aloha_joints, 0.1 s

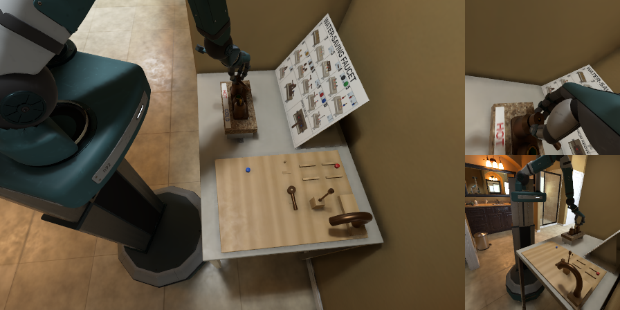R joints -65 54 111 -23 0, 277 490 160, 0 0 -100, 43 90 0, 18, tips 15 28 124, 24 61 125, 6 60 125. Torso joints 891. Base. Camera 408 -140 772, -10 46 -88, 97 26 2
[-1.126, 0.947, 1.945, -0.397, 0.006, 0.19, 0.015, 0.028, 0.124, 0.024, 0.061, 0.125, 0.006, 0.060, 0.125, 0.891, 0.000, 0.000, 0.000]

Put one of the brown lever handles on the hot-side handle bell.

[-1.126, 0.957, 1.943, -0.408, 0.005, 0.03, 0.016, 0.041, 0.121, 0.023, 0.053, 0.123, 0.006, 0.055, 0.123, 0.891, 0.000, 0.000, 0.000]
